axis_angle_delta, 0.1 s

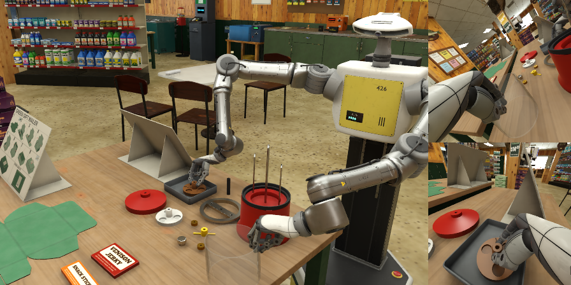R 537 -552 45, 53 0 -85, 0 -100 0, 9, tips 16 33 134, 17 68 135, 7 49 68, -11 47 60. L 834 -32 135, 12 -34 -93, -32 87 -36, 0, tips 17 -43 133, 26 -58 135, 7 -56 135, -11 -47 60. Base. Camera 1569 411 794, -72 -59 -37, -64 77 0

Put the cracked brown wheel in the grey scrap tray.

right position: -0.1 -0.1 0.0; rotation: 0.41 0.65 -0.65 0.1; gripper: 0.9; thumb: 0.0 -0.1 0.0; index: 0.0 0.1 0.0; middle: 0.0 -0.1 0.0; ring: 0.0 -0.1 0.0
left position: 0.0 0.0 0.1; rotation: -0.93 -0.37 0.00 0.3; thumb: -0.3 -3.8 -2.1; index: -0.5 2.2 -1.2; middle: -0.2 2.4 -1.7; ring: 0.0 0.1 0.0
base: 0.0 0.0 0.0
